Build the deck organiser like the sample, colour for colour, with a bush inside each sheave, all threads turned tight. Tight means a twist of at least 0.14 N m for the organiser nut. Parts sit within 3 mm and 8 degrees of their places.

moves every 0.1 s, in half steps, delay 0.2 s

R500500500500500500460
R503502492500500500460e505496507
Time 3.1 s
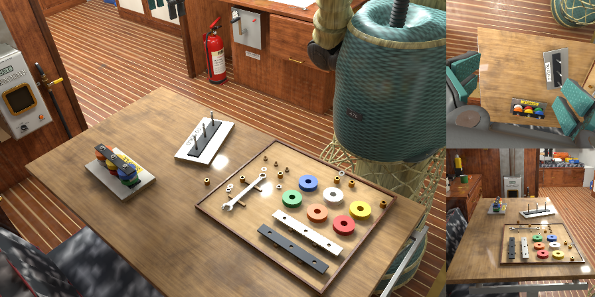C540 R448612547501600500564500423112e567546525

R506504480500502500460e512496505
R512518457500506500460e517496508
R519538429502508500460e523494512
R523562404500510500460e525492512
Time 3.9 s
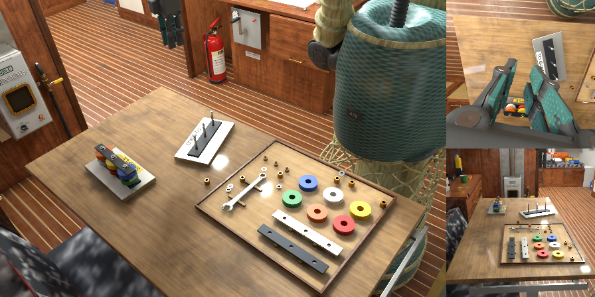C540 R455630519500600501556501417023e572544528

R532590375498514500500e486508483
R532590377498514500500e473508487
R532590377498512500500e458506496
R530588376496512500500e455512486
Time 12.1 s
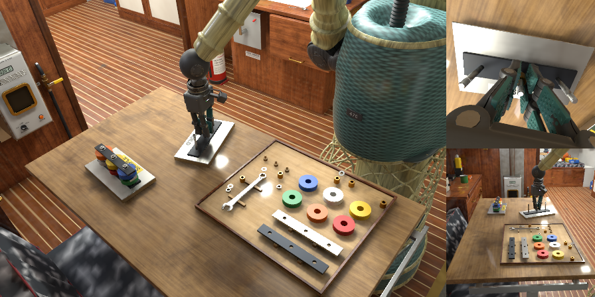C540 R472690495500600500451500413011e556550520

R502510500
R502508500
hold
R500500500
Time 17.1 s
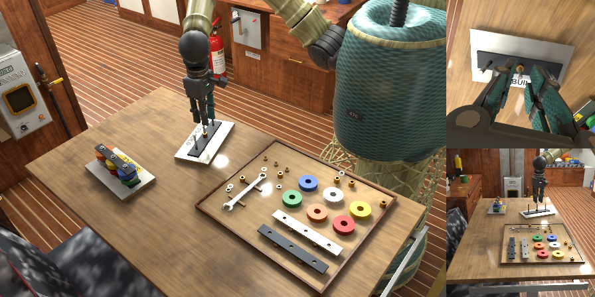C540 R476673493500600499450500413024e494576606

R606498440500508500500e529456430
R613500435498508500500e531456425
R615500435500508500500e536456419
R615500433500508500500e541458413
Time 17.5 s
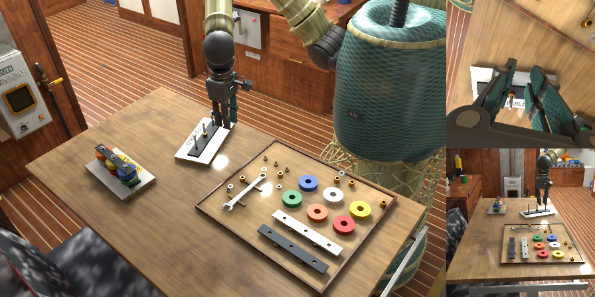C540 R497672481499600500446500416024e500566591

R617500431498508498500e544462414
R617502433498508498500e547466412
R615502435498508498500e551470412
R615500433498508498500e555472411
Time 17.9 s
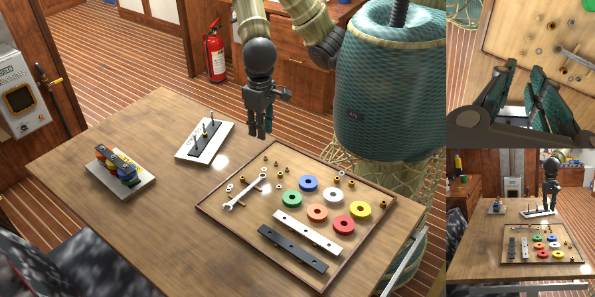C540 R522672466499600501441500419024e510557571

R615500431498508498500e559476411
R617502431498508498500e561480409
R617518433498508498500e563488406
R613536435498508498500e566494398
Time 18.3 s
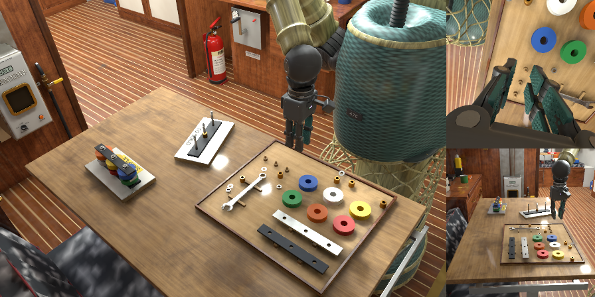C540 R547672452499600501436500423024e524552551

R604558438498506500500e563504394
R592572445498506500500
R566562462e560510419
R541540476498502498500e543506450
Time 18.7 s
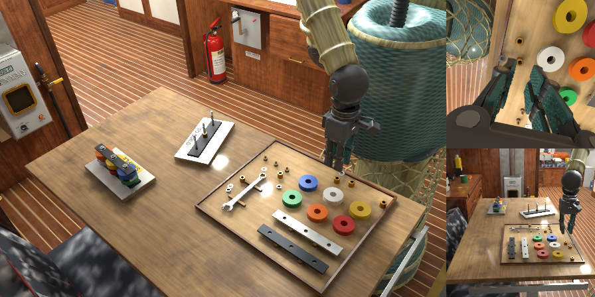C540 R569684439499600501432500426024e539552528

R519520490
hold
hold
hold
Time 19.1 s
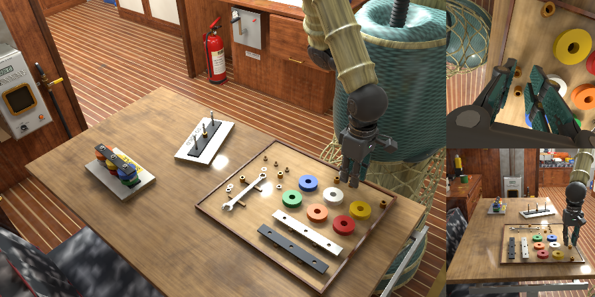C540 R575689436500600500431500427024e545552521

R504502504
R505506509
R503516508
R502524502
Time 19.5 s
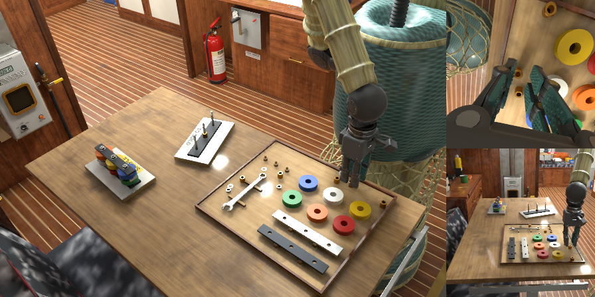C540 R575690437500600500432500427024e545552522

R500524500
R500516500
R500508500
R500502500
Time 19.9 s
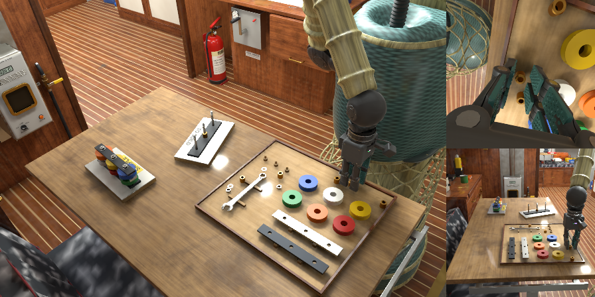C540 R576694437500600500432500427024e546553519

hold
hold
R500500500500500500484
hold
R500500500
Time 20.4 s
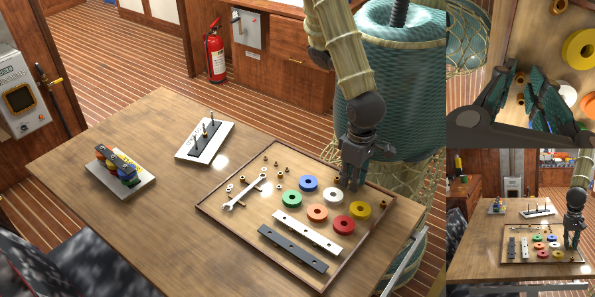C540 R576695437500600500432500427024e546553519

hold
R500490500
R500474500500500500497e490494517
R491448507500500500497e480488540
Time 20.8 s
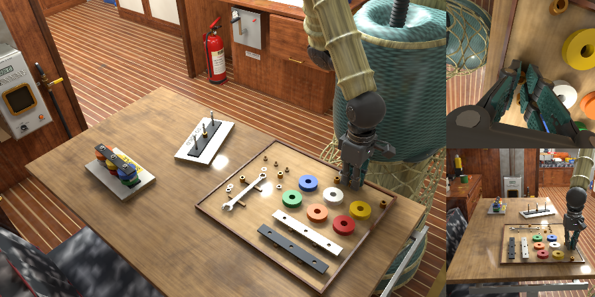C540 R576695437500600500432500427011e546553519

R476420518500502500497e473480570
R457410532500502500497
R435420548500500500497
R418446562502500498504e444492601
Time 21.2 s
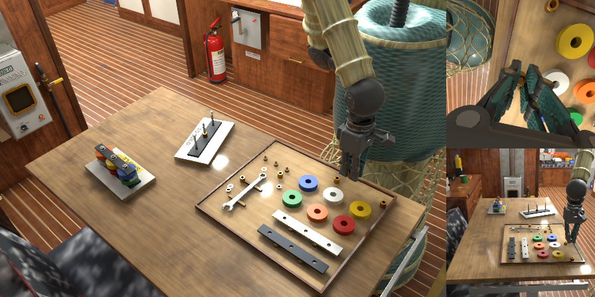C540 R572681440500600500431500428011e541549533

R405474571502500500500e437502594
R398494575e441506591
R398500577e447510589
R398502577e451514592
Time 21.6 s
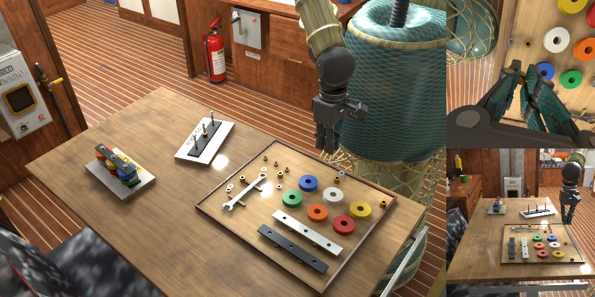C540 R553672453501600500431500428011e528549554

R396502576e455516592
R398502577e457520592
R398500577e461524593
R398500577e465528593
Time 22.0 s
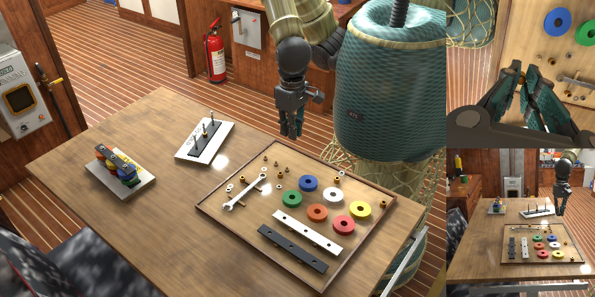C540 R531672470501600499431500428011e517553575

R398502577e467532591
R398502577e469534589
R398500577e473538588
R400500575e478540584
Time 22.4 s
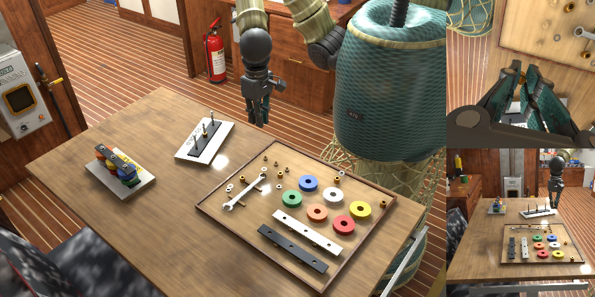C540 R510672486501600499431500427011e509560597

R400502575e482542579
R409502568e485538567
R424504555502500500500e487532551
R446510539e491522531
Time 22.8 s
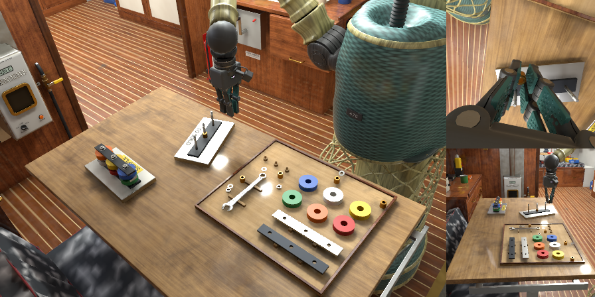C540 R488672503501600499431500428011e505570615

R470518523e493512513
R487518509e496506502
R496508502e498502498
hold
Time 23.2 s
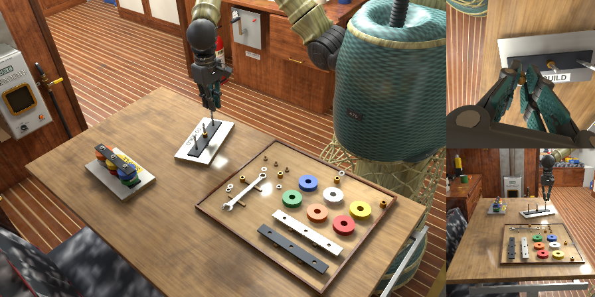C540 R478675510501600500431500427011e503574620

hold
hold
R500502498
R500504498
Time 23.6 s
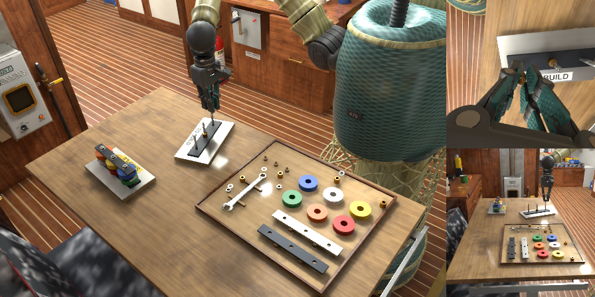C540 R478675510500600500431500427011e503574620

R500506498
R502508500
R502508500
R500510500
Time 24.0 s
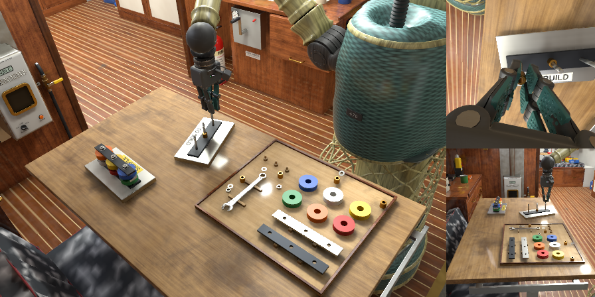C540 R478676510500600500431500427011e502574619

R500510498
R500510498
R500510500
R502510500
